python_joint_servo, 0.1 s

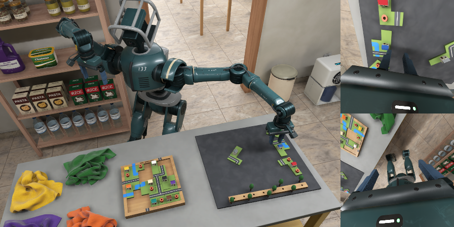R joints 148 17 -107 86 -35 98 -115, 350 -42 405, 0 0 -100, 0 -100 0, 110. L joints 78 116 -89 59 -81 85 -22, 78 778 89, -1 0 -100, 58 -82 0, 32. Torso joints 364. Base. Camera 1008 798 1090, -60 -40 -69, -49 87 -8
right.servo_j([2.591, 0.302, -1.860, 1.503, -0.619, 1.719, -2.015])
right.gripper.move(0.110)
left.servo_j([1.367, 2.023, -1.555, 1.026, -1.409, 1.480, -0.391])
left.gripper.move(0.032)
torso.move(0.364)
base.move(0.000, 0.000, 0.000)

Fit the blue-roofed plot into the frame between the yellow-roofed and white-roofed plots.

right.servo_j([2.591, 0.301, -1.860, 1.502, -0.619, 1.719, -2.015])
left.servo_j([1.381, 1.974, -1.605, 0.861, -1.380, 1.468, -0.425])
